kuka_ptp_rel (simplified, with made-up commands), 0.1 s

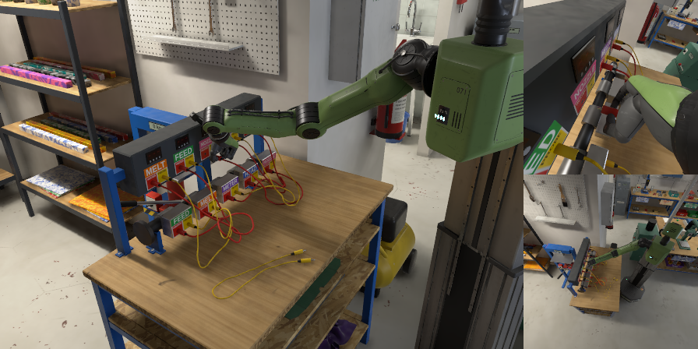R joints 35 42 56 -104 133, 460 -626 209, 27 -24 -93, -89 -43 -14, 2, tips 17 35 106, 18 58 108, 6 45 62, -10 43 56. Torso joints 913. Base. Camera 882 630 855, -37 -80 -47, -90 44 -3

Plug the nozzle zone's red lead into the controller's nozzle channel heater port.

PTP_REL {A1 1.07, A2 0.12, A3 -1.78, A4 1.27, A5 -0.52}
GRIP(0.0)
